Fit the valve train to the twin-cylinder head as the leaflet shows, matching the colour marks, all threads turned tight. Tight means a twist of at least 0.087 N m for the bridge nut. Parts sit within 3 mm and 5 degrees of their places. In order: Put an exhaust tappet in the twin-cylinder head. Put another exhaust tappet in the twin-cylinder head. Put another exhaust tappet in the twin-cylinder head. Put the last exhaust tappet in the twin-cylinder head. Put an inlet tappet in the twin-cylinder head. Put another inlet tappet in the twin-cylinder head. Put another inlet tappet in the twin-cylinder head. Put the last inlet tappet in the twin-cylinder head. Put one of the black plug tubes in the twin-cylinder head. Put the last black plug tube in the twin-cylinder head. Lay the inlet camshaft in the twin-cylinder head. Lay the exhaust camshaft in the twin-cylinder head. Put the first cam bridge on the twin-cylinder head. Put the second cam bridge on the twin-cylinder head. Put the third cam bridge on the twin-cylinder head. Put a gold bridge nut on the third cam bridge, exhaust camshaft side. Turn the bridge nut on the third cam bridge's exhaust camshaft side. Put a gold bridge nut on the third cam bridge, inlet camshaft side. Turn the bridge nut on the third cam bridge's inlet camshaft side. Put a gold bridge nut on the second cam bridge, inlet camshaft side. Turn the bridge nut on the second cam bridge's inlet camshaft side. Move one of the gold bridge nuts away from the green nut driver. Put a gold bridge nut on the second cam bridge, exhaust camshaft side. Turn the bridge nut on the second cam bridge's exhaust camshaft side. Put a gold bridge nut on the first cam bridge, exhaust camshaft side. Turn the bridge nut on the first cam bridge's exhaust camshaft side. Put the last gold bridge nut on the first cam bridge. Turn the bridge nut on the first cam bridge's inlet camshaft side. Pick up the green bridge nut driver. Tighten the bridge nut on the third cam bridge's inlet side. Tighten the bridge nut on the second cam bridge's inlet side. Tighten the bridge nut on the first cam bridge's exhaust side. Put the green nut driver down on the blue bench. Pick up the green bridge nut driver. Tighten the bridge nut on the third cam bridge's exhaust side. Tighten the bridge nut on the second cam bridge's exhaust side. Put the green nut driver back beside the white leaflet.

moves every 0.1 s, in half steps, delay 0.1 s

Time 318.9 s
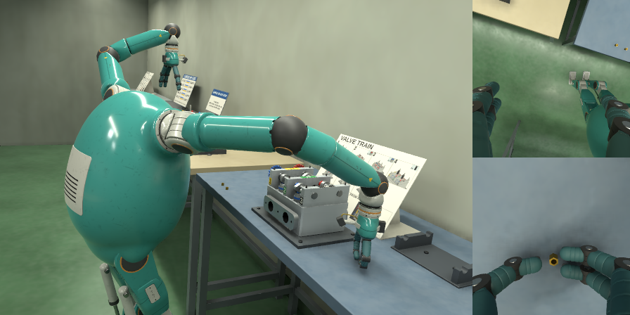C514 R597634504500600500518500598020t500481629i512518630m488518631e533541481 L426535708500600500562500422126t500575645i512426647m488426647e363509684

hold
R501504503
R500506500
R500508500
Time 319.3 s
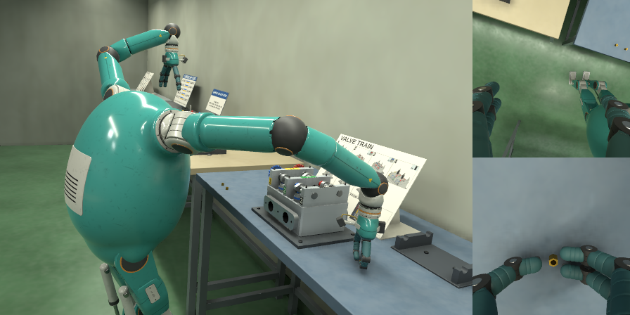C514 R597634504500600500518500598020t500481629i512518630m488518631e533541481 L426535708500600500562500422126t500575645i512426647m488426647e363509684

R500508500
R500508500
R500500500
hold
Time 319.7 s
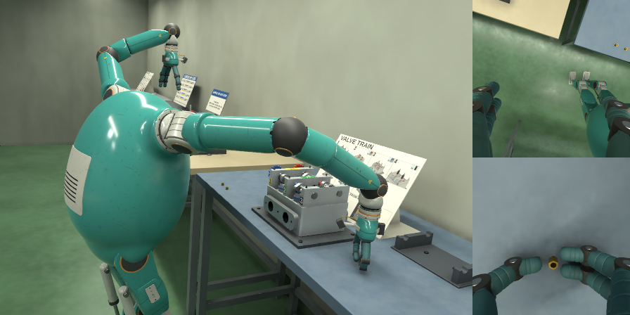C514 R597635504500600500518500598020t500481629i512518630m488518630e534542482 L426535708500600500562500422126t500575645i512426647m488426647e363509684

hold
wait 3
Rt500503500i500497500m500497500
Rt500504500i500495500m500495500
Rt500504500
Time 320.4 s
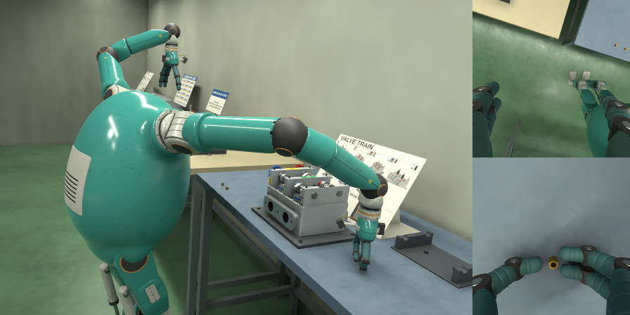C514 R597635504500600500518500598018t500482629i512517630m488517630e534542482 L426535707500600500562500422126t500575645i512426647m488426647e363509684

Rt500504500i500495500m500495500
R500502500i500495500m500495500
Rt500503500i500495500m500495500
Rt500503500i500495500m500495500
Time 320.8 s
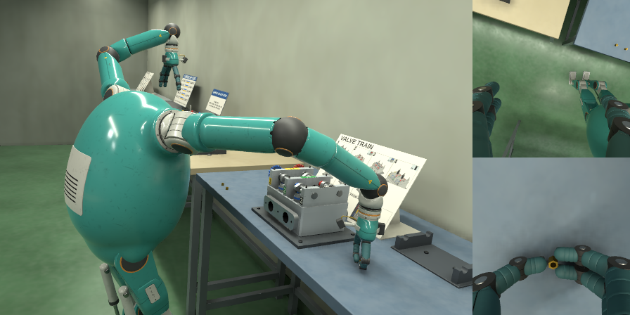C514 R597635504500600500518500598008t500486629i512511630m488511630e534542482 L426535707500600500562500422126t500575645i512426647m488426647e363509684

Rt500504500i500495500m500495500
Ri500496500m500496500
Rt500501500i500497500m500496500
Rt500500499i500500499m500500499
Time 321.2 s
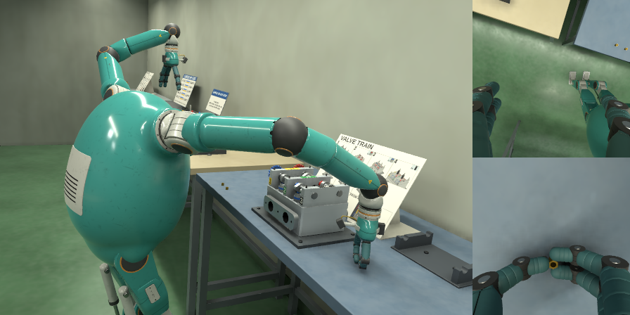C514 R597635504500600500518500598000t500489629i512506630m488506630e534542482 L426535708500600500562500422126t500575645i512426647m488426647e363509684

Rt500502498i500499499m500499499
Rm500500499
Rt500503499i500498500m500498500
hold
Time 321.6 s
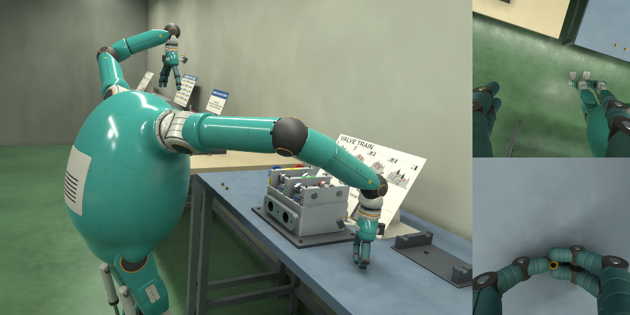C514 R597635504500600500518500598000t500490628i512506630m488506630e534542482 L426535708500600500562500422126t500575645i512426647m488426647e363509684

hold
R500494500i500498499m500498499
R500488500
R501478503
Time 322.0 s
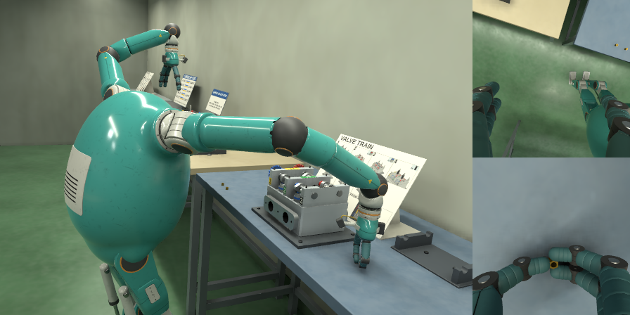C514 R597634504500600500518500598000t500490629i512506630m488506630e534542482 L426535708500600500562500422126t500575645i512426647m488426647e363509684

R499470506500498500500
R498464514500488500500
R499460526500476500500
R498456534499460502500
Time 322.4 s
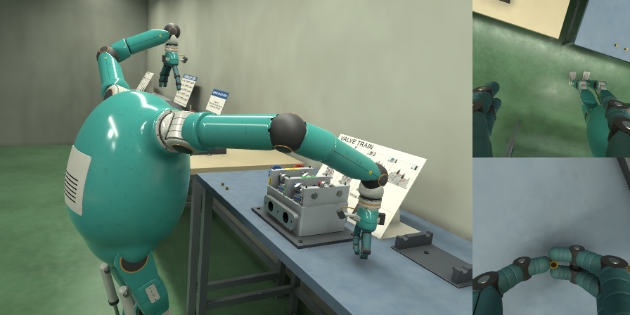C514 R597627507500600500511500599000t500490629i512506630m488506630e532539480 L426535707500600500562500422126t500575645i512426647m488426647e363509684

R497454540500446500500
R497452545500436500500
R497452545500432500500
R497454545500428500500
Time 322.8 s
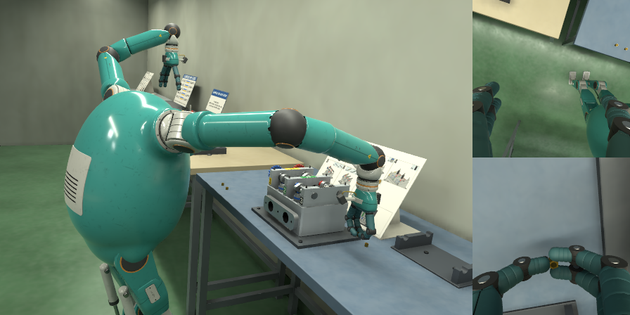C514 R596617516500600500469500595000t500490629i512505630m488506630e532537481 L426535707500600500562500422126t500575645i512426647m488426647e363509684

R497454545500428500500
R496454547499430502500
R498454548499428502500e511488520
R498456548500428500500e511488520
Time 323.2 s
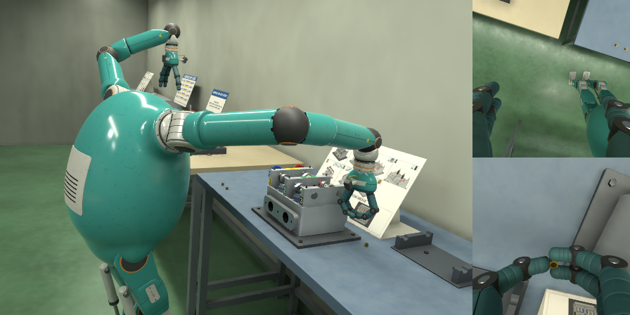C514 R595607526500600500424500565000t500490629i512505630m488506630e534536483 L426535707500600500562500422126t500575645i512426647m488426647e363509684

R497456549502428501500
R496456547500428500500
R498456548500428500500
R497458549500428500500
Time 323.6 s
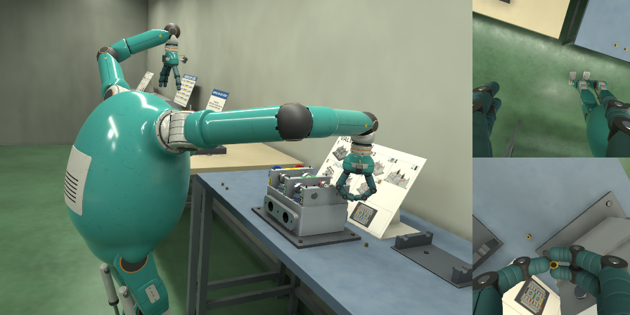C514 R595597536500600500401500515000t500490629i512505630m488506630e536534488 L426535707500600500562500422126t500575645i512426647m488426647e363509684

R497458549500430500500
R497458551500434500500
R497462551500440500500
R497470549500454500500
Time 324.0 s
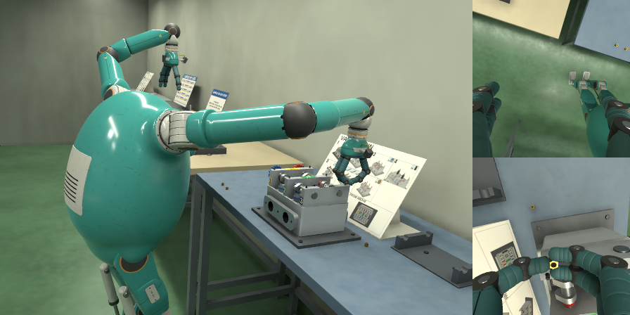C514 R594587547500600500407500464000t500490629i512505630m488506630e540534494 L426535707500600500562500422126t500575645i512426647m488426647e363509684

R499484541500468500500
R500502524500484500500e504496515
R499516506
hold
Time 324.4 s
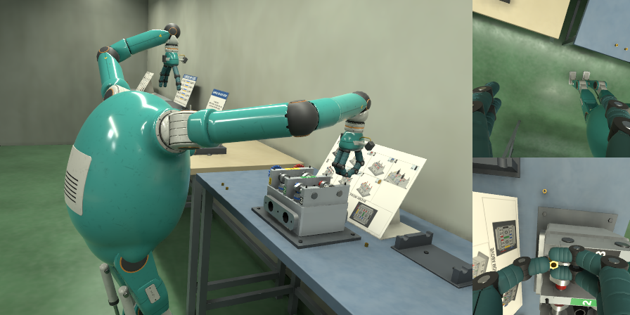C514 R594585555500600500416500446000t500490629i512505630m488506630e542533500 L426535708500600500562500422126t500575645i512426647m488426647e363509684

hold
R500500500
hold
R500502500
R502506501
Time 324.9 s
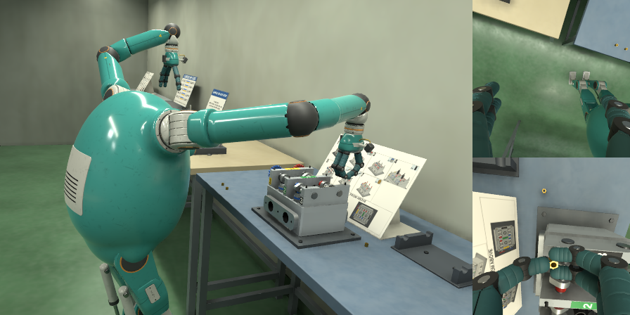C514 R594586555500600500416500446000t500490629i512505630m488506630e542533500 L426535708500600500562500422126t500575645i512426647m488426647e363509684

R501510503
R500510504
R499510502
R500512500
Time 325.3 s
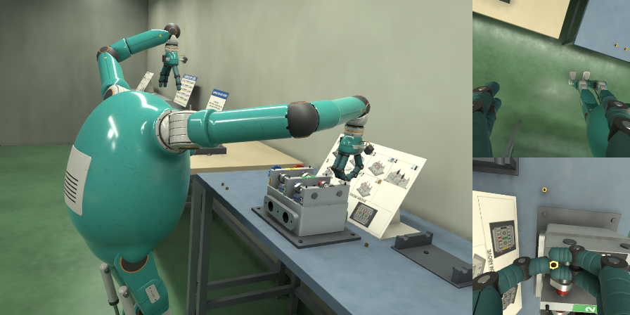C514 R594588555500600500416500446000t500490629i512505630m488506630e542534500 L426535707500600500562500422126t500575645i512426647m488426647e363509684

R500510500
R500506500503498499500
R500506500
R500506500500500500500
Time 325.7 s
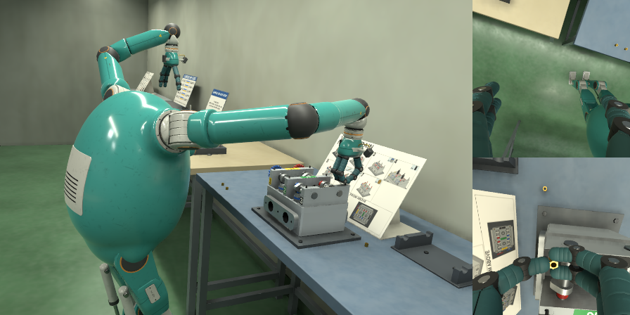C514 R594590555500600501416501446000t500490629i512505630m488506630e542535500 L426535708500600500562500422126t500575645i512426647m488426647e363509684

R499506502
R500506500
R500506500
R500506500
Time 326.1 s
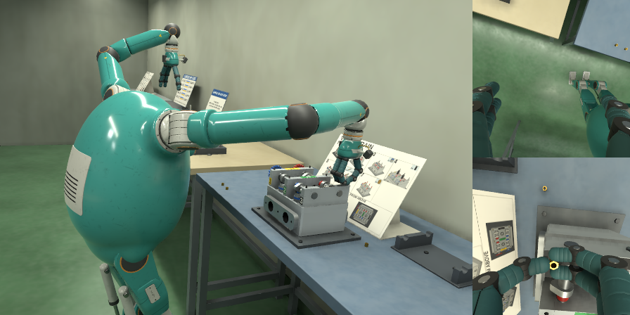C514 R594591555500600500416500446000t500490628i512505630m488505630e542535499 L426535707500600500562500422126t500575645i512426647m488426647e363509684

R500500500
hold
hold
hold
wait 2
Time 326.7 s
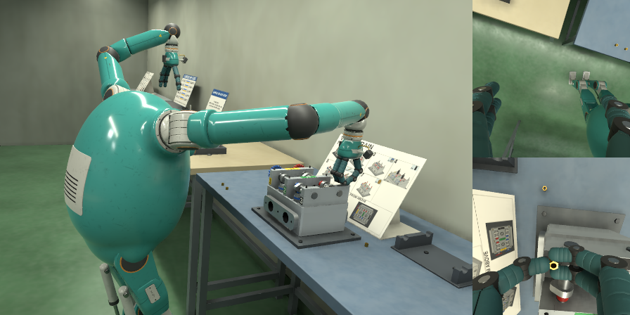C514 R594591555500600500416500446000t500490628i512505630m488505630e542535499 L426535707500600500562500422126t500575645i512426647m488426647e363509684

R501500498500544500500t500503499i500498499m500497499
R501500498500588500500t500504498i500497499
R502500496500604500500
R502500496500606500500i500497499
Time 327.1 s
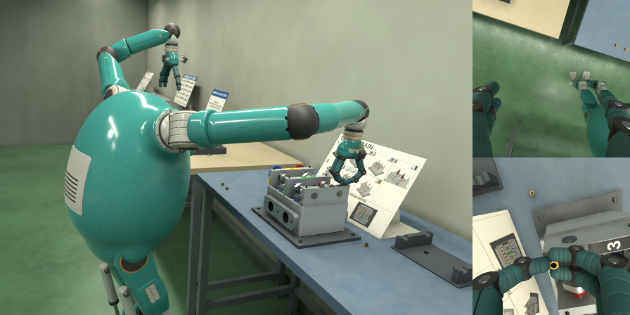C514 R594591555500600500401500486000t500491628i512505630m488505630e542535499 L426535708500600500562500422126t500575645i512426647m488426647e363509684

R499500497500604500500t500504498m500497499e498492499
R499500497502606501500i500497499
R497500497502606501500m500497499
R496500498500604500500
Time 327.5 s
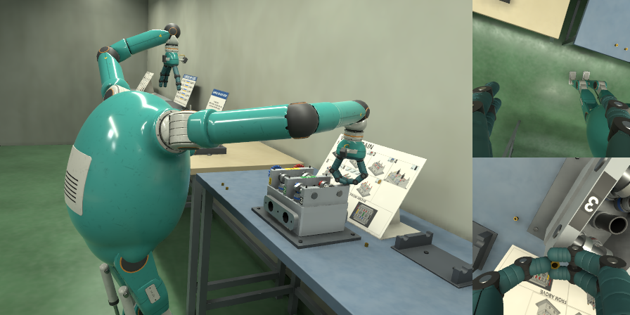C514 R594591554500600501421500561000t500492628i512504630m488504629e542534499 L426535708500600500562500422126t500575645i512426647m488426647e363509684

R496500500499604502500e499494502
R496500500502604501500
R497500503502606501500
R497500503500604500500
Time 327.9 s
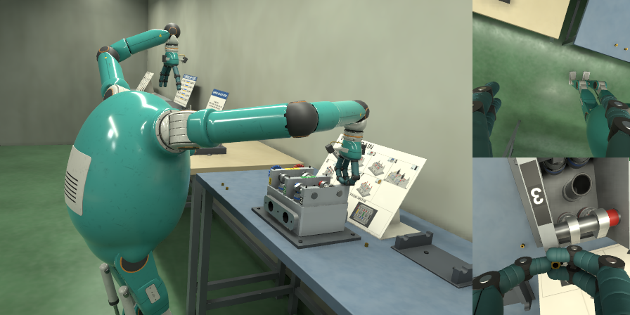C514 R593592554500600501498499600000t500492628i512503629m488502629e541534498 L426535707500600500562500422126t500575645i512426647m488426647e363509684

R497500503500604500500e499490502
R498500504500606500500
R498500504500606500500
R500500504500604500500
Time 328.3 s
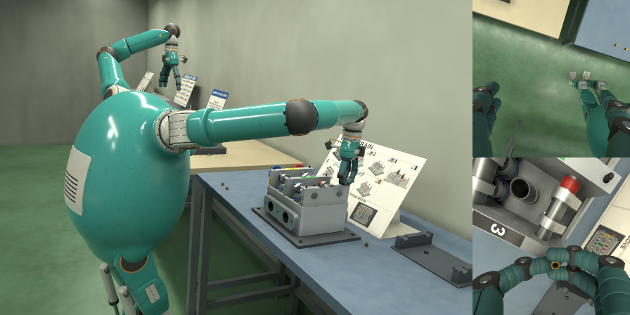C514 R592592554500600500563500578000t500492628i512503629m488502629e541532498 L426535707500600500562500422126t500575645i512426647m488426647e363509684

R502500505502606501500
R502500505502604501500
R502500505500604500500e500494504
R505500504500604500500
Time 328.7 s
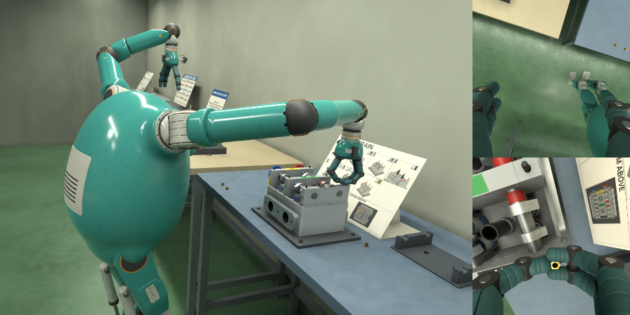C514 R592592555500600500600500509000t500492628i512503629m488502629e541533498 L426535707500600500562500422126t500575645i512426647m488426647e363509684

R505500504500606500500
R505500502500606500500
R505500502500604500500e501492507
R505500502500604500500
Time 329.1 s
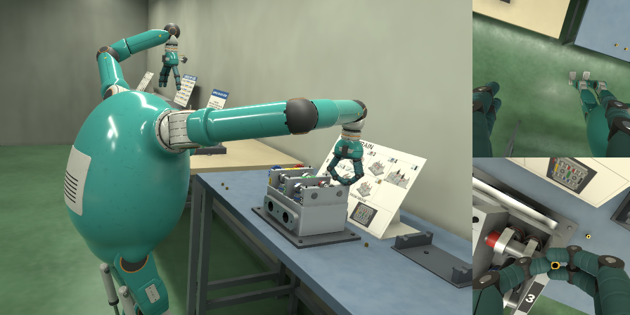C514 R592592555500600500576500436000t500492628i512503629m488502629e541532499 L426535707500600500562500422126t500575645i512426647m488426647e363509684

R506498501500606500500
R507500499500606500500
R507500499500604500500
R505500498500598500500t500504498i500498499e500494504
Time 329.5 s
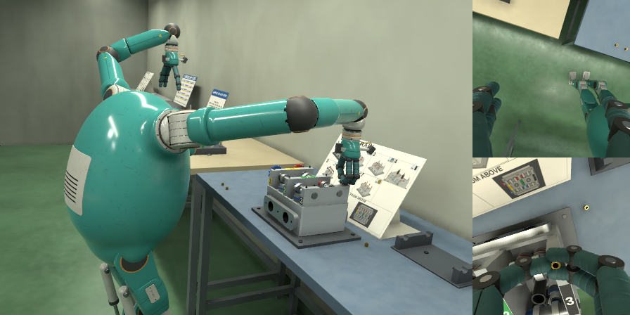C514 R593591556500600500507500400000t500492628i512503629m488502629e542531500 L426535708500600500562500422126t500575645i512426647m488426647e363509684

R503500497500562500500t500501499i500501500m500502500
R503500499500522500500t500496501i500508501m500508501
Rt500492501i500512501m500512501
Rt500492501i500512501m500512501
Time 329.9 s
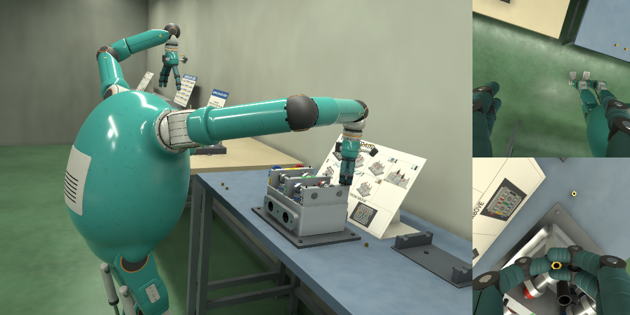C514 R593592556500600500470500405000t500491628i512505629m488505629e542530501 L426535708500600500562500422126t500575645i512426647m488426647e363509684

Ri500510501m500511501
R501500498m500508501
Ri500501500m500502500
Ri500499500m500499500
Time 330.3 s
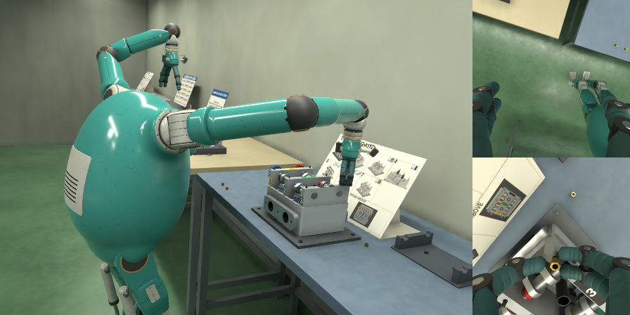C514 R594592556500600500470500405016t500484629i512517631m488518631e542530501 L426535707500600500562500422126t500575645i512426647m488426647e363509684

Rm500497500
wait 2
R494500484
R491500472
R506500481
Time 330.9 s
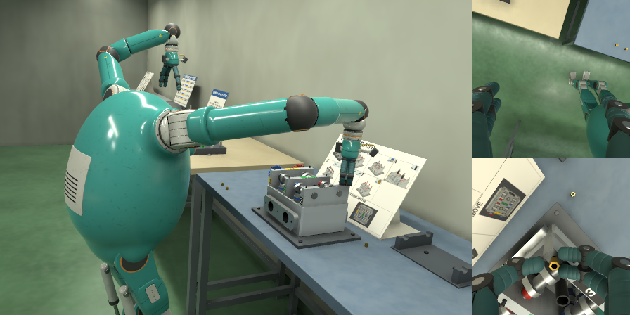C514 R593592555500600500470500404015t500483629i512515630m488515631e541530500 L426535708500600500562500422126t500575645i512426647m488426647e363509684

R522500495t500503499
R524500515t500504499
R515500531
R497500531
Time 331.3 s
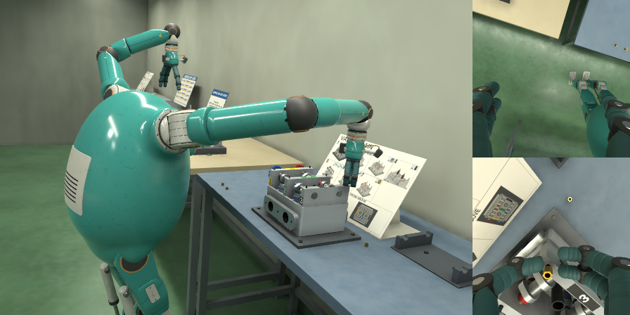C514 R596591554500600500470500404015t500484629i512515630m488515631e542531501 L426535707500600500562500422126t500575645i512426647m488426647e363509684

R480498528
R469500521t500499500m500494498
R467500505m500493497
R471500487m500496499
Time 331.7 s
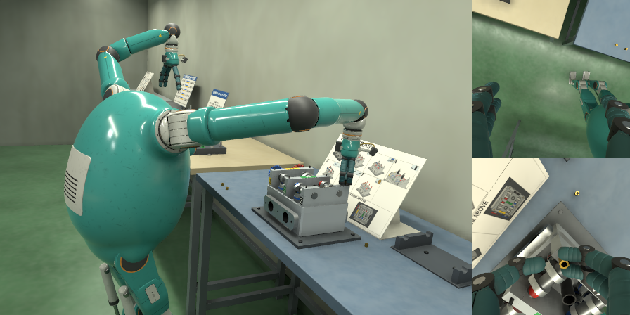C514 R594591558501600500470500404015t500484629i512516631m488517631e542531502 L426535707500600500562500422126t500575645i512426647m488426647e363509684

R477498478m500499500
R500498471i500497499m500501500
R519500473m500501500
R530502487i500499500
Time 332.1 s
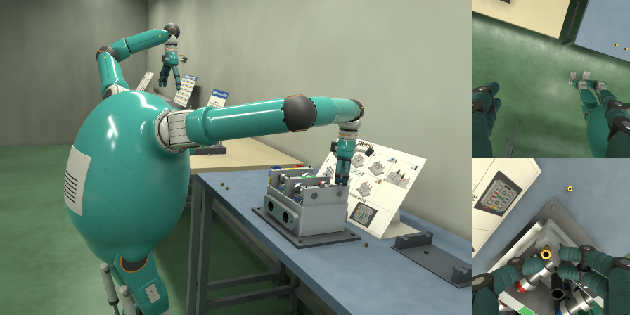C514 R590591554500600500471501404015t500483630i512515631m488514630e540530497 L425535708501600500562500422126t500575645i512426647m488426647e362509684

R539504496t500502499
R528504511t500504498
R512500527t500502499e511496529
R494498532t500501500
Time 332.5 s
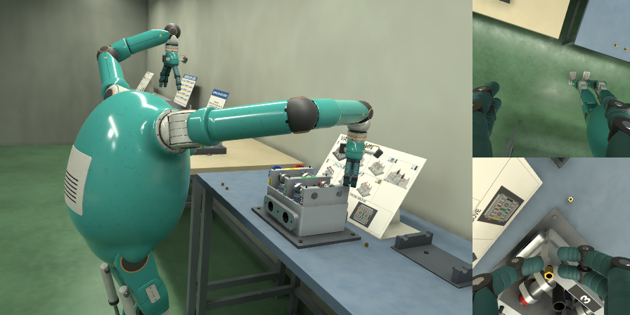C514 R596592554500600500471500404015t500483629i512515631m488515630e542531501 L426535707500600500562500422126t500575645i512426647m488426647e363509684

R481498531m500499500
R472496518m500495499
R469500501m500493498
R471500487
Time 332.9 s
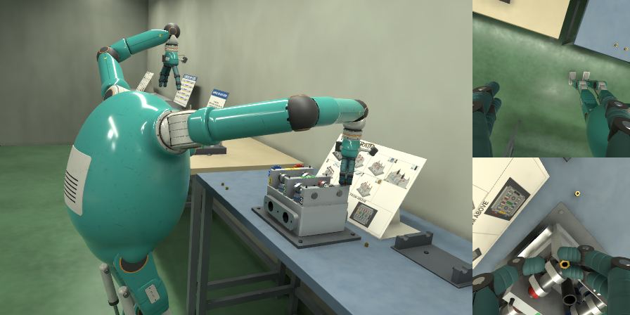C514 R594591558501600500470500404015t500484629i512515631m488518632e542530503 L426535707500600500562500422126t500575645i512426647m488426647e363509684

R474498479m500499499
R497498472i500498499
R519500473m500501500
R533502486
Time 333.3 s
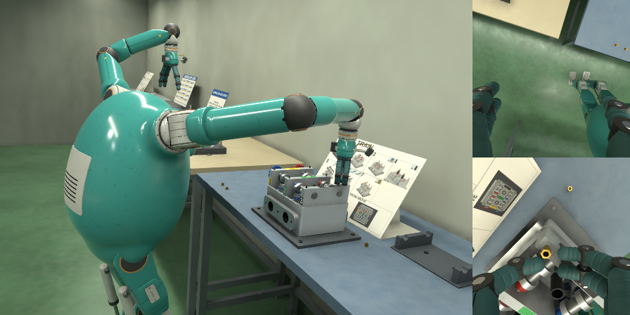C514 R590591554501600500471500404014t500484629i512515631m488514630e540530497 L425535708501600500562500422126t500575645i512426647m488426647e363509684

R542502495
R530504511
R514500526
R495498531
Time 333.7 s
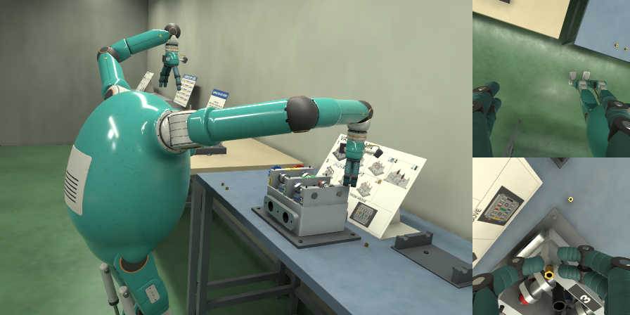C514 R597592554500600500471500404014t500484630i512515631m488515630e542531501 L426535707500600500562500422126t500575645i512426647m488426647e363509684

R480498530
R469500519m500494498
R468500503m500492497
R471500487
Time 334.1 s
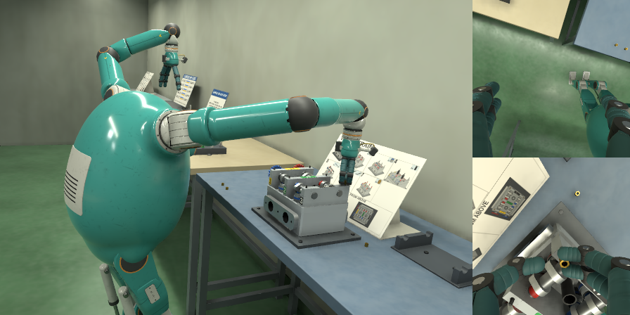C514 R594591558501600500470500404015t500484629i512515631m488518631e542531502 L426535707500600500562500422126t500575645i512426647m488426647e363509684

R469500477i500502501m500499500
R481498474i500505502
R504496476i500504502m500501501
R530500487i500501500e504498511
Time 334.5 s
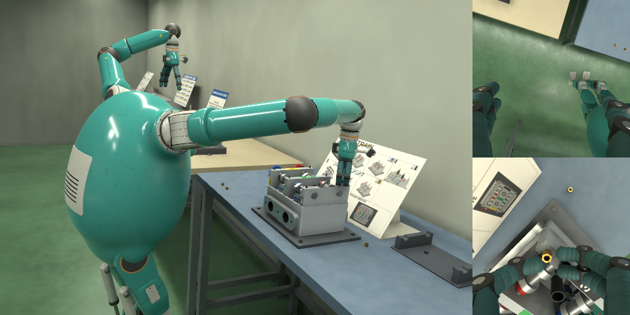C514 R590591554500600500471500404013t500484630i512514630m488514630e540530497 L426535707500600500562500422126t500575645i512426647m488426647e363509684

R541504497500502500500e509496524
R531502510e515502531
R514500526
R494498532
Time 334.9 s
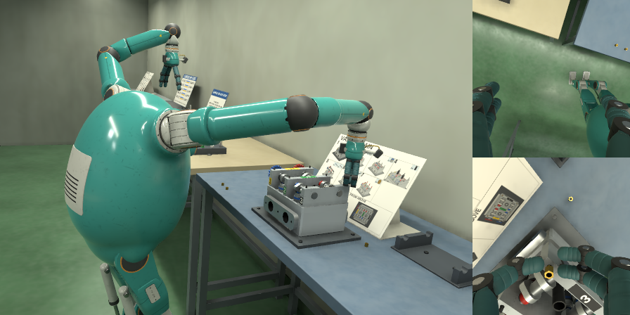C514 R596592554500600500470500404014t500484630i512515630m488514631e542530501 L426535707500600500562500422126t500575645i512426647m488426647e363509684

R480498530
R471500520m500495498
R471500502m500493497
R471500487
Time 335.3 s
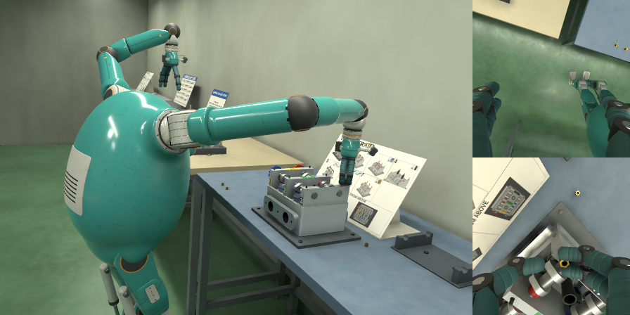C514 R594591558501600500470500405015t500484629i512515631m488517632e542530502 L426535707500600500562500422126t500575645i512426647m488426647e363509684

R470498475m500499499
R479498473i500504502
R504496476m500501500
R530502487
